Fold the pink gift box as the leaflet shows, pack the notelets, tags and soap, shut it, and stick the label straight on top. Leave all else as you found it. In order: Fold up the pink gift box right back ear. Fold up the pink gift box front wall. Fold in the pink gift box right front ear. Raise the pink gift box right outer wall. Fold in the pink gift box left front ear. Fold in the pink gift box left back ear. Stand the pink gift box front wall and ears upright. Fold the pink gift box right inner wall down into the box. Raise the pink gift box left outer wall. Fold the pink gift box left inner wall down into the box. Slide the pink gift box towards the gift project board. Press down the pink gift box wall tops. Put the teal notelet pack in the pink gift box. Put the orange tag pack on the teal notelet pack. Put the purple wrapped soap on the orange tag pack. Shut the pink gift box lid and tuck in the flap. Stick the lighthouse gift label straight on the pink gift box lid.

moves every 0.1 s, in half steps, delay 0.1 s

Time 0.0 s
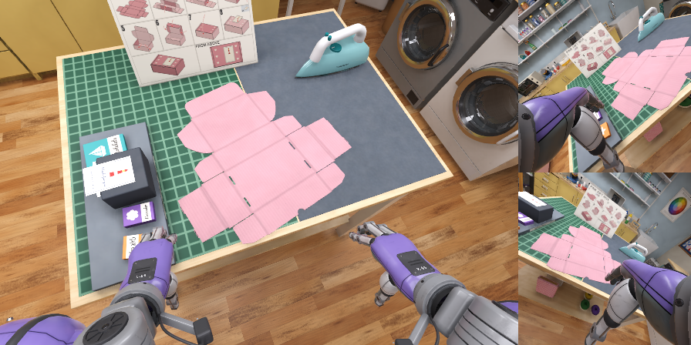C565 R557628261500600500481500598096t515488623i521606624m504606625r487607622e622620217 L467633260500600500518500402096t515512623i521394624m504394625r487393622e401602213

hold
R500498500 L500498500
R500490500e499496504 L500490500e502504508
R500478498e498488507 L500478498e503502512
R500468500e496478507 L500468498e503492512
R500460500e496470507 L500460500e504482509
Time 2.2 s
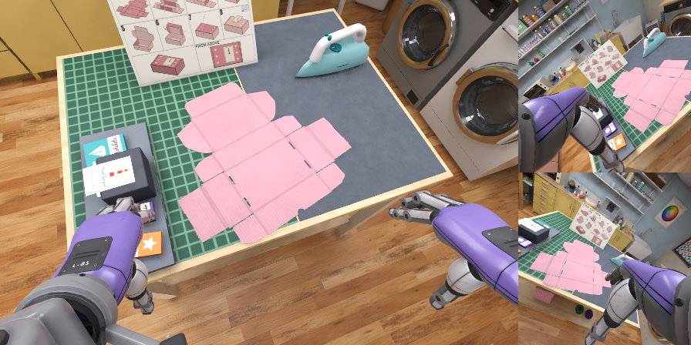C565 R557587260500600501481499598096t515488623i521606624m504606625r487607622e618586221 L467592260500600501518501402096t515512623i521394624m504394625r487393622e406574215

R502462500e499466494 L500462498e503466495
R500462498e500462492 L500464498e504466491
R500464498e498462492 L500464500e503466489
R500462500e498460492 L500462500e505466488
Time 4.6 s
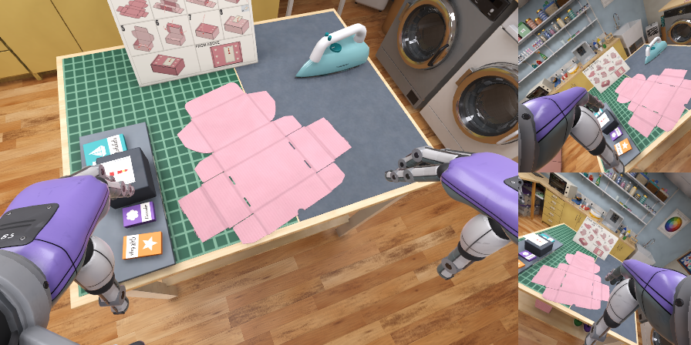C565 R548577270497600505470494595096t515488623i521606624m504606625r487607622e612577222 L467573260500600500518500402096t515512623i521394624m504394625r487393622e410559209

R453562544511482510500e478568510
R455568544513484509500e479576505
R458574541515486511500e477584497
R461578536515488511500e476588487
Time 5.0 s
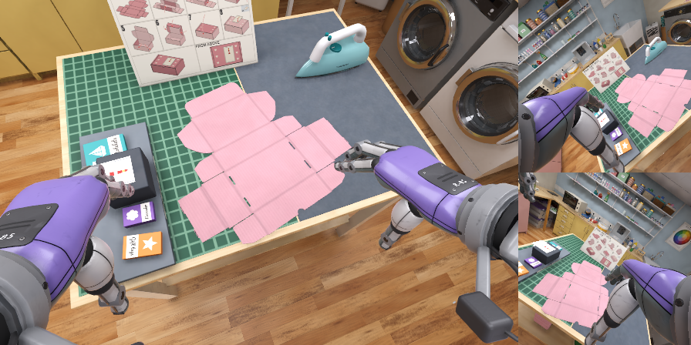C565 R538590279489599512459485590096t515488623i521606624m504606625r487607622e607593223 L467574260500600500518500402096t515512623i521394624m504394625r487393622e410559209

R468582530515490511500e476588477
R476588527514492509500e477590466
R484590520512496507500e478588458
R494586516512500507500e480580451
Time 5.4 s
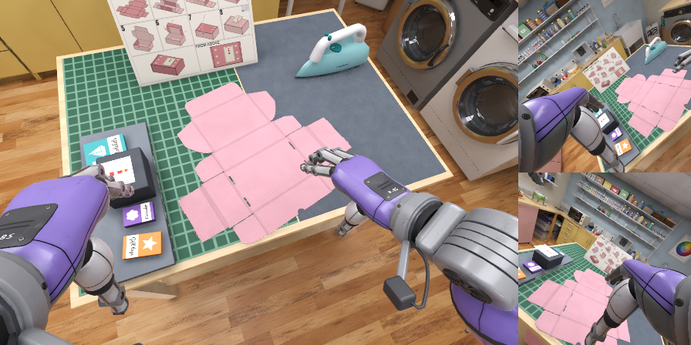C565 R532607286481596520455473585096t515488623i521606624m504606625r487607622e602611217 L467574260500600500518500402096t515512623i521394624m504394625r487393622e410559209

R500588510514502505500e482576443
R509584504513504501500e483568440
R514580499510506500500e483560440
R517570496508506498500e486548444
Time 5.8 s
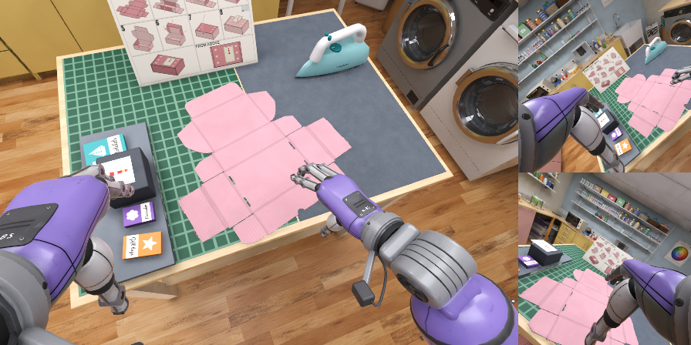C565 R532625288478593529457464583096t515488623i521606624m504606625r487607622e598625204 L467573260500600500518500402096t515512623i521394624m504394625r487393622e410559209

R519562493507506496500e489538447
R519550493507504496500e491530455
R517542492505504497500e493522463
R511530493501504498500e494516475
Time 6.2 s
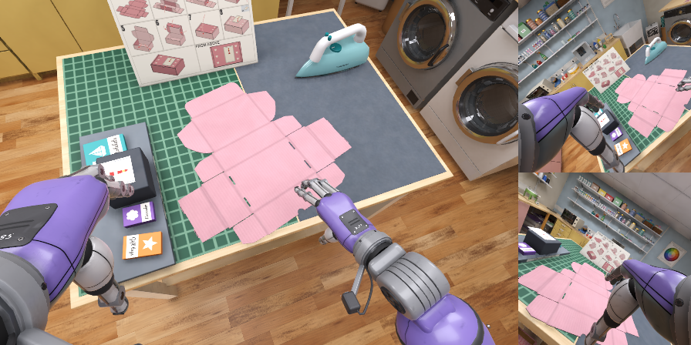C565 R536636287481592534459461583096t515488623i521606624m504606625r487607622e597631196 L467573260500600500518500402096t515512623i521394624m504394625r487393622e410559209

R505514497501502498500e495506487
R502506500
hold
hold
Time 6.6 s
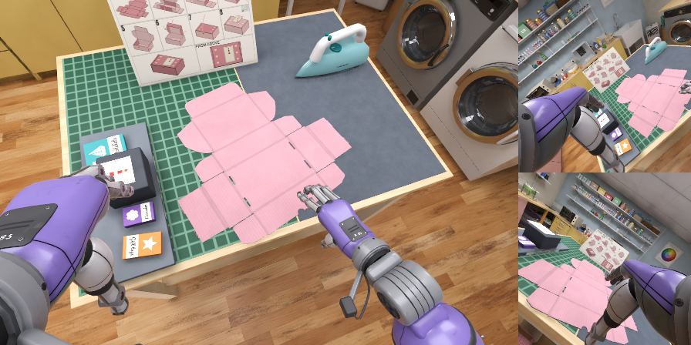C565 R538640286483592536460461583096t515488623i521606624m504606625r487607622e596633192 L467573260500600500518500402096t515512623i521394624m504394625r487393622e410559209

hold
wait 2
B501499500
B502496501
B504492502
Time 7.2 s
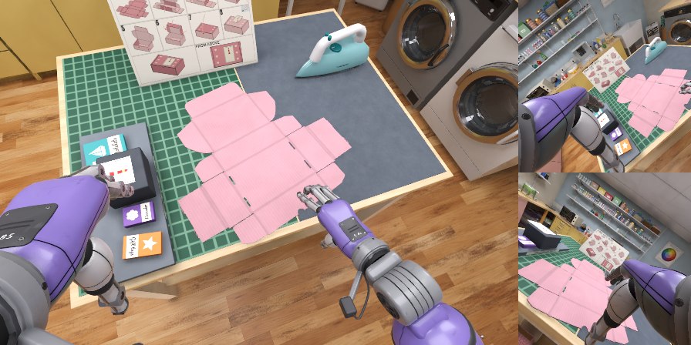C565 R538640286483592535460461583096t515488623i521606624m504606625r487607622e597633193 L467573260500600500518500402096t515512623i521394624m504394625r487393622e410559209

B506487503
B509483504
B511479505
B513476506
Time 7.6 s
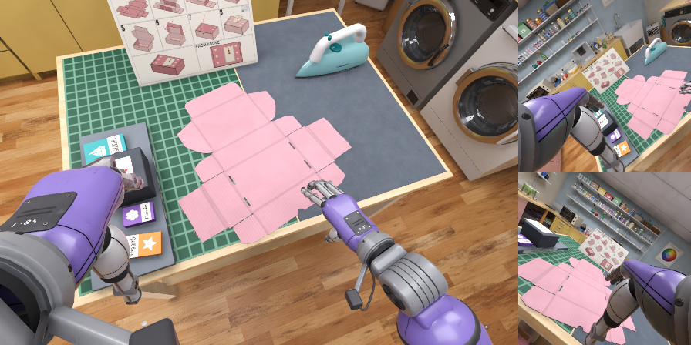C565 R541640290483592535459461582096t515488623i521606624m504606625r487607622e600633197 L471573263500600501519500402096t515512623i521394624m504394625r487393622e414559211

B514472507
B516470507
B517467508
B519464508
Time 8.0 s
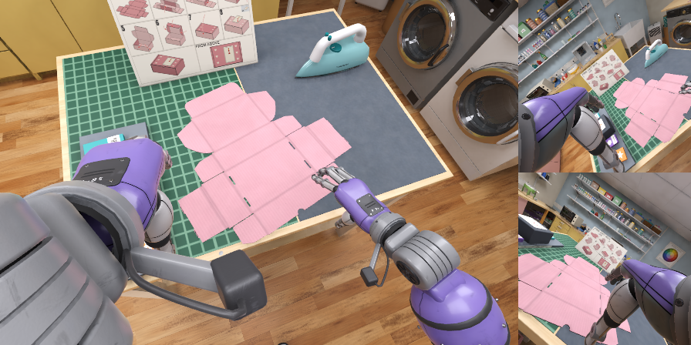C565 R549640299482592535457461581096t515488623i521606624m504606625r487607622e612633209 L480573271500600501521500402096t515512623i521394624m504394625r487393622e425559219

B519463509
B520462509
B520462509
B521461509
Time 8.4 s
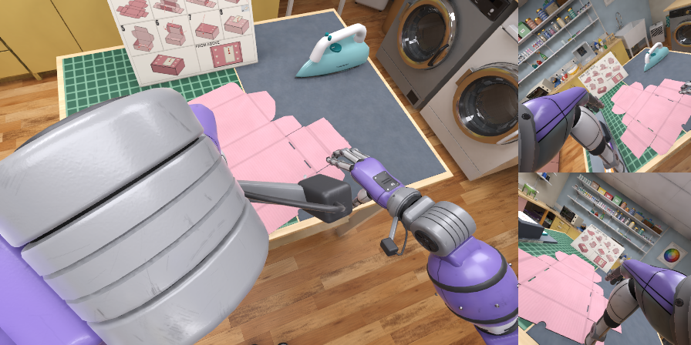C565 R559641312481592534455461580096t515488623i521606624m504606625r487607622e625633223 L491573282500600500524500403096t515512623i521394624m504394625r487393622e438559228

R500500500 B521461510
B520462510
B520462509
B519463509
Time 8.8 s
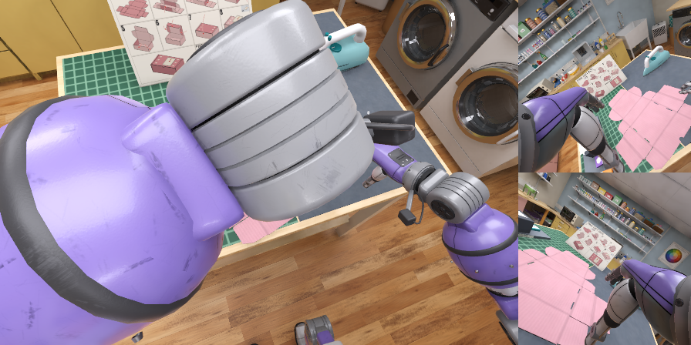C565 R569641325480592534453461579096t515488623i521606624m504606625r487607622e637633238 L501573293500600500526500404096t515512623i521394624m504394625r487393622e450559238

B518465508
B517468507
B515471507
B514474507
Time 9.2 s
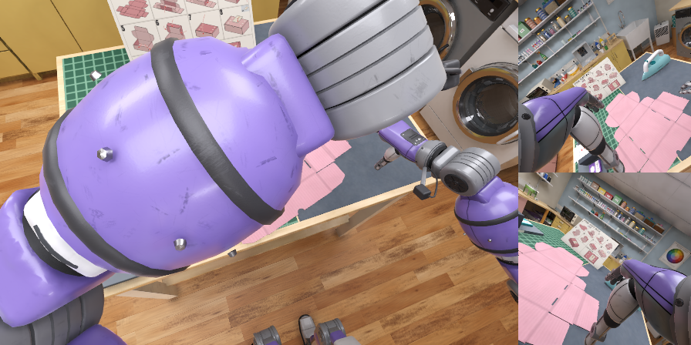C565 R578641336479592533451461578096t515488623i521606624m504606625r487607622e647633250 L511573303500600500529500404096t515512623i521394624m504394625r487393622e460559246

B512477506
B510481504
B507485503
B505489503
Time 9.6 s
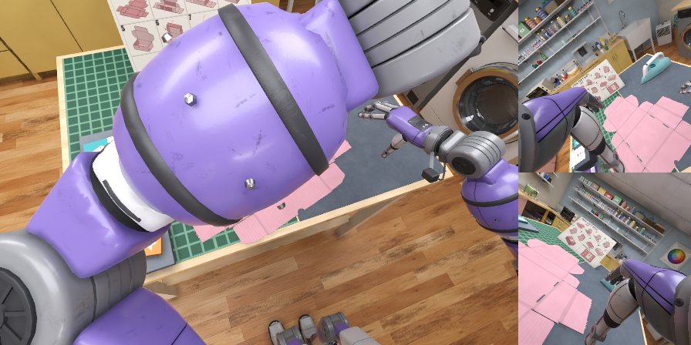C565 R583641344479592533450461577096t515488623i521606624m504606625r487607622e653633258 L517573310500600500530500405096t515512623i521394624m504394625r487393622e466559251

B504493502
hold
hold
hold
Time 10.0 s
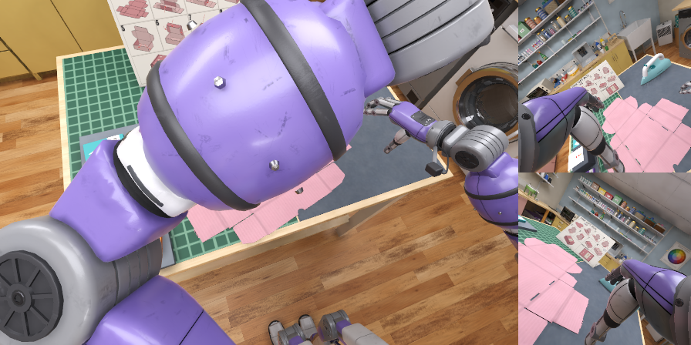C565 R585641346478592533450461577096t515488623i521606624m504606625r487607622e654633260 L518573311500600500530500405096t515512623i521394624m504394625r487393622e467559252

hold
hold
hold
hold
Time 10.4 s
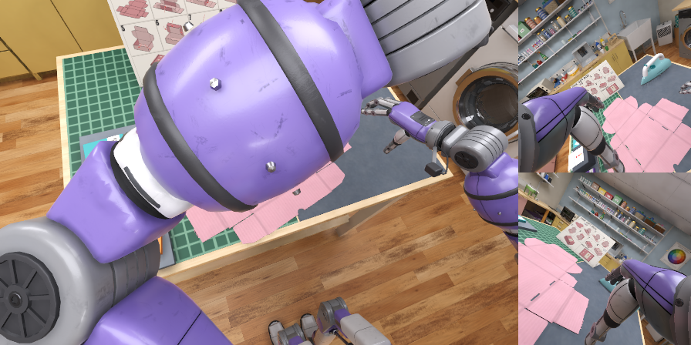C565 R584640345479592533450461577096t515488623i521606624m504606625r487607622e654633260 L518573311500600500530500405096t515512623i521394624m504394625r487393622e467559252

hold
hold
E510507
E536523
E570544
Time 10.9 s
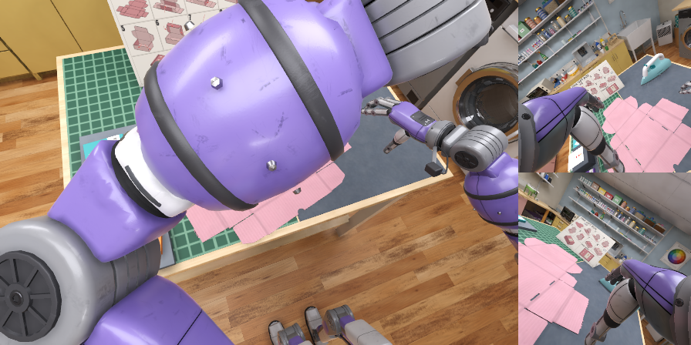C565 R584640345479592533450461577096t515488623i521606624m504606625r487607622e654633260 L518573311500600500530500405096t515512623i521394624m504394625r487393622e467559252

E597561
E606566
E594559
E564540
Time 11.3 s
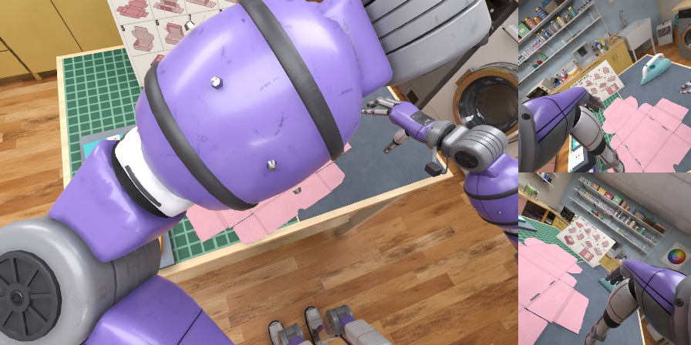C565 R584640345479592533450461577096t515488623i521606624m504606625r487607622e654633260 L518573311500600500530500405096t515512623i521394624m504394625r487393622e467559252

hold
hold
hold
hold
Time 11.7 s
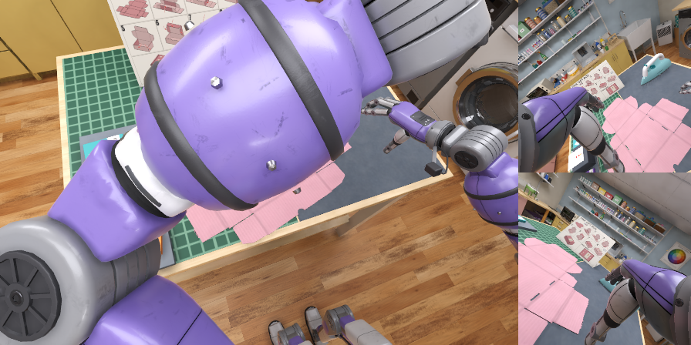C565 R584640345479592533450461577096t515488623i521606624m504606625r487607622e654633260 L518573311500600500530500405096t515512623i521394624m504394625r487393622e467559252

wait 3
Li499500500m500505500r500501500
Li497500500m500529496r500518501
Li496500500m501554477r501548490
Li495500500m502553460r502563461
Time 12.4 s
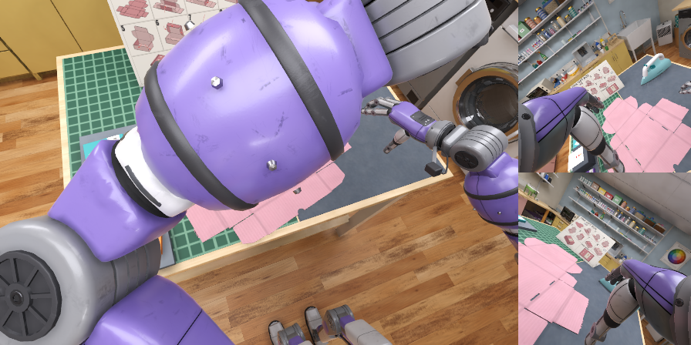C565 R584640345479592533450461577096t515488623i521606624m504606625r487607622e654633260 L518573311500600500530500405094t515512623i519394624m504413624r488404623e467559252

Lm502532455r502544449
Lr502518461
Lr501502480
Lr500500492
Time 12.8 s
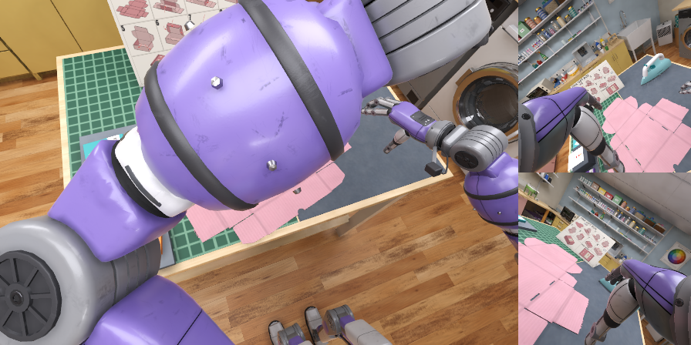C565 R584640345479592533450461577096t515488623i521606624m504606625r487607622e654633260 L518573311500600500530500405072t515512623i515395624m506456576r490460572e467559252

Lm500500499
Lr500500498
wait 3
Rt504502501i500502499
Rt531521502i501510496m500507499r500502499
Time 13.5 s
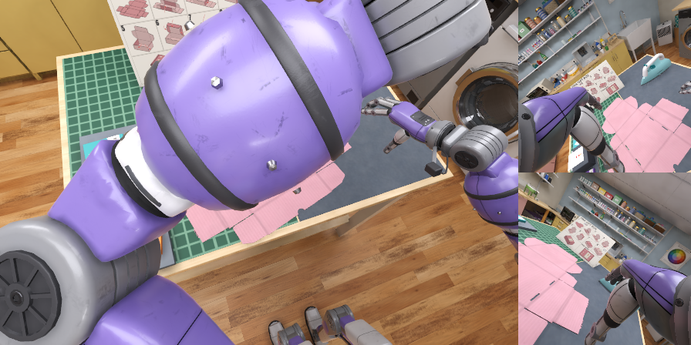C565 R584640345479592533450461577096t515488623i521606624m504606625r487607622e654633260 L518573311500600500530500405072t515512623i515395624m506457575r490460566e467559252

Rt555551491i503526485m500518496r499512496
Rt555578471i505533477m500531489r497520491
Rt520589454i505528477m500537480r496532480
Rt490568460i503517483m501524485r496524482
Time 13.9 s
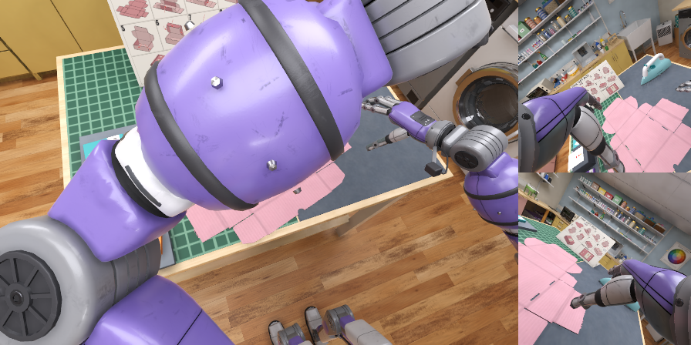C565 R584640345479592533450461577069t578548607i525632609m504632618r486623615e654633260 L518573311500600500530500405072t515512623i515395624m506457575r490460566e467559252

Rt479538477i501508491m501512490
Rt489512493i500502498m500505496r499501499
Rt494498503i494482515m499486511r500492508
Rt493483511i491448527m499437520r502460520
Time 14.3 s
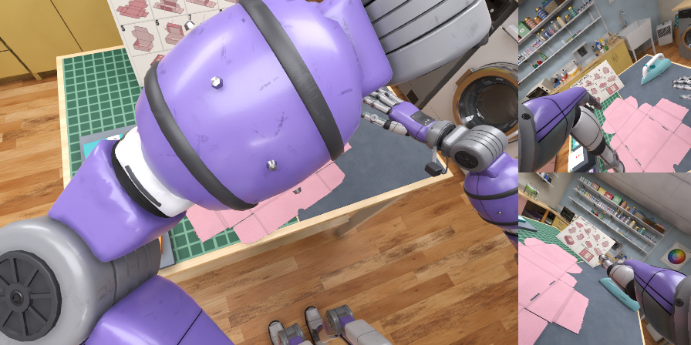C565 R584640345479592533450461577031t561600577i526640601m504652604r483641602e654633260 L518573311500600500530500405072t515512623i515395624m506457575r490460566e467559252

Rt483469511i491421523m501401492r505416504
Rt473458503i497430509m502415456r507411462
Rt471461494m500456451r505444448
Rt479473495m500488476r503483461
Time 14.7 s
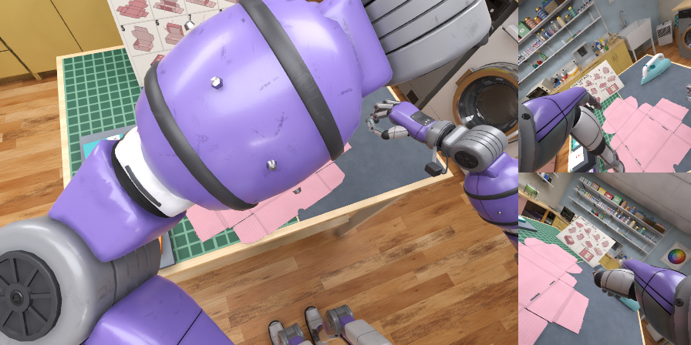C565 R584640345479592533450461577000t538565587i517558627m505548590r489545592e654633260 L518573311500600500530500405072t515512623i515395624m506457575r490460566e467559252

Rt489487497m501498493
Rt496495498i499501500m501500497r500499495
Rt498498498i499497499
Ri500498500
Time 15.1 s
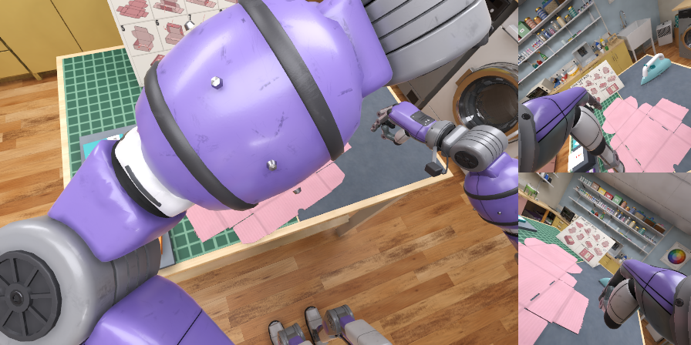C565 R584640345479592533450461577000t523545582i517552626m506544575r490540567e654633260 L518573311500600500530500405072t515512623i515395624m506457575r490460566e467559252

Ri500498500
Ri501497499
Ri500498499
hold
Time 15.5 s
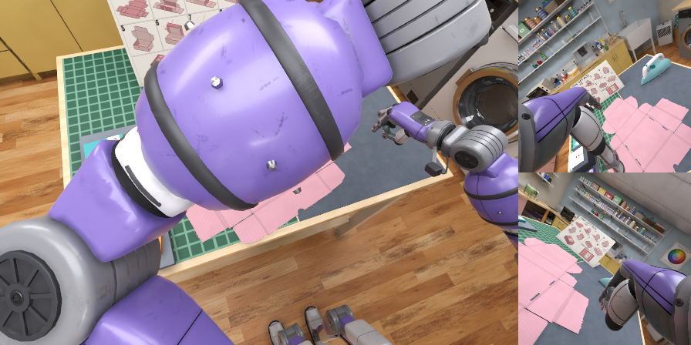C565 R584640345479592533450461577000t522545581i517549625m506544575r490540566e654633260 L518573311500600500530500405072t515512623i515395624m506457575r490460566e467559252

hold
Ri500502501
hold
hold
hold
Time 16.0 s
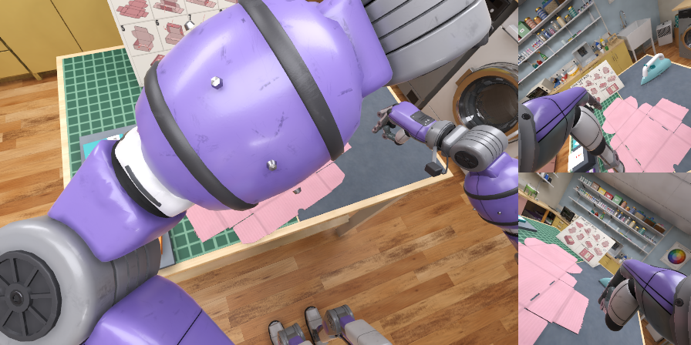C565 R584640345479592533450461577000t522544581i518548625m506544575r490540566e654633260 L518573311500600500530500405072t515512623i515395624m506457575r490460566e467559252

hold
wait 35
Le506520512
Le511534519
hold
